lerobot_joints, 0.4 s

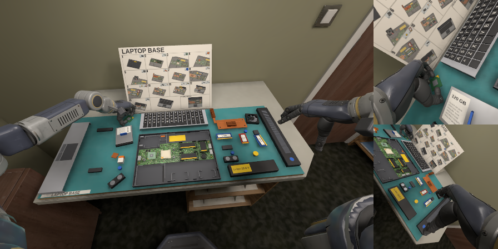R joints 87 61 -45 114 84 -104 -12, 364 -362 1059, 0 0 -100, 90 44 0, 96, tips 15 -12 123, 21 106 124, 4 106 125, -13 107 122, -28 104 102. L joints 40 80 -101 60 93 -38 -10, 653 221 860, 0 0 -100, -88 47 0, 18, tips 17 -24 106, 17 -70 107, 6 -44 66, -10 -41 59, -21 -40 53. Torso joints 571. Base. Camera 111 -8 1429, 65 -6 -76, -9 -100 0
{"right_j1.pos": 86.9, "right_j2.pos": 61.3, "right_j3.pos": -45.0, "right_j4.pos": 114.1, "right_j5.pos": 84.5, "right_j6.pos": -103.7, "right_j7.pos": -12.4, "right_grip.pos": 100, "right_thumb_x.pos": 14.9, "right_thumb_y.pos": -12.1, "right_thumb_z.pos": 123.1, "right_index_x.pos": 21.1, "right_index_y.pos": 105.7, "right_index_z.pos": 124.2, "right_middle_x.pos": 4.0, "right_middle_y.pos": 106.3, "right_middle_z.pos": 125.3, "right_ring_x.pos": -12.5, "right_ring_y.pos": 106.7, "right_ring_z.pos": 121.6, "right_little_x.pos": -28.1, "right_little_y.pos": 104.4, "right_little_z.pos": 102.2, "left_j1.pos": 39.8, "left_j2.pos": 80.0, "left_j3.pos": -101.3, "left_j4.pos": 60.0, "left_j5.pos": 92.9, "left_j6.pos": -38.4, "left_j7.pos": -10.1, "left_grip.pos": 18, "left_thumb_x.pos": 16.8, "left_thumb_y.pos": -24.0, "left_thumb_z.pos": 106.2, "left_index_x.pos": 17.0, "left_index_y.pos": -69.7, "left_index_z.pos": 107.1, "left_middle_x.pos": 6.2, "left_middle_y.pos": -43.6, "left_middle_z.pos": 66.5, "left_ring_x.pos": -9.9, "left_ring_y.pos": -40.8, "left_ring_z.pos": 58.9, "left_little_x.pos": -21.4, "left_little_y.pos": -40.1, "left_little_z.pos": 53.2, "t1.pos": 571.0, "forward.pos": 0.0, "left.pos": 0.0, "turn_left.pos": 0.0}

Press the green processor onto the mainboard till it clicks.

{"right_j1.pos": 86.9, "right_j2.pos": 61.2, "right_j3.pos": -45.1, "right_j4.pos": 114.2, "right_j5.pos": 84.4, "right_j6.pos": -103.7, "right_j7.pos": -12.5, "right_grip.pos": 100, "right_thumb_x.pos": 14.9, "right_thumb_y.pos": -12.0, "right_thumb_z.pos": 123.1, "right_index_x.pos": 21.1, "right_index_y.pos": 105.6, "right_index_z.pos": 124.3, "right_middle_x.pos": 3.9, "right_middle_y.pos": 106.3, "right_middle_z.pos": 125.3, "right_ring_x.pos": -12.6, "right_ring_y.pos": 106.7, "right_ring_z.pos": 121.6, "right_little_x.pos": -28.2, "right_little_y.pos": 104.3, "right_little_z.pos": 102.2, "left_j1.pos": 41.6, "left_j2.pos": 82.9, "left_j3.pos": -96.7, "left_j4.pos": 63.4, "left_j5.pos": 96.7, "left_j6.pos": -44.8, "left_j7.pos": -17.1, "left_grip.pos": 3, "left_thumb_x.pos": 17.1, "left_thumb_y.pos": -29.3, "left_thumb_z.pos": 104.5, "left_index_x.pos": 17.9, "left_index_y.pos": -63.4, "left_index_z.pos": 105.3, "left_middle_x.pos": 6.2, "left_middle_y.pos": -43.6, "left_middle_z.pos": 63.8, "left_ring_x.pos": -9.9, "left_ring_y.pos": -41.6, "left_ring_z.pos": 56.8, "left_little_x.pos": -21.4, "left_little_y.pos": -41.3, "left_little_z.pos": 50.9, "t1.pos": 571.9, "forward.pos": 0.0, "left.pos": 0.0, "turn_left.pos": 0.0}
